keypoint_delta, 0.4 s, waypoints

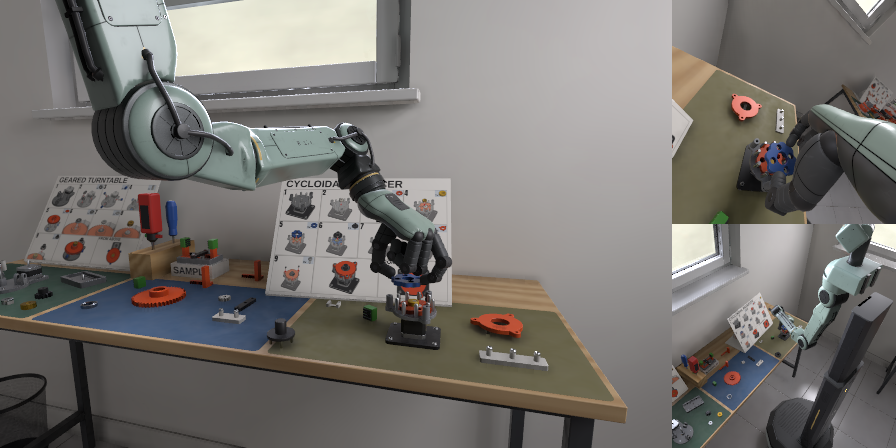R 121 215 653, -1 100 1, 80 2 -60, 30, tips 22 22 130, 22 89 131, 8 54 76, -14 52 67. Base. Camera 1096, 0 17 99, 100 1 0

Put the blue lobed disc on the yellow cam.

R508516498517500489490499507t499506499i501494498m500499501r500500500 B499500500
